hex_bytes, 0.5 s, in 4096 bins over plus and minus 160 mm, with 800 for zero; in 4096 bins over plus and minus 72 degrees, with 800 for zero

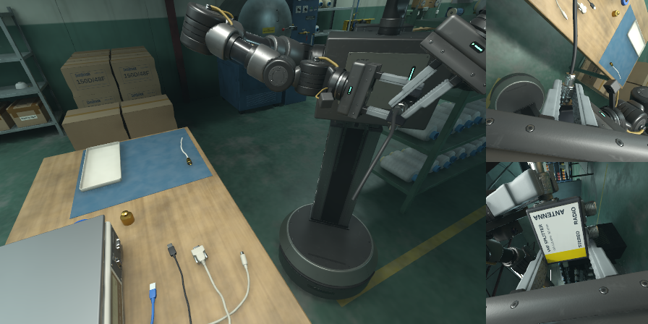R 321 171 438, 76 7 -65, -12 99 -3, 55. L 269 152 373, -53 83 16, -61 -51 61, 17. Camera 513, -2 57 82, 100 3 0

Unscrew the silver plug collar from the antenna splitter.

8018007FE80080180097E80180D7F0A0E80684EFF9
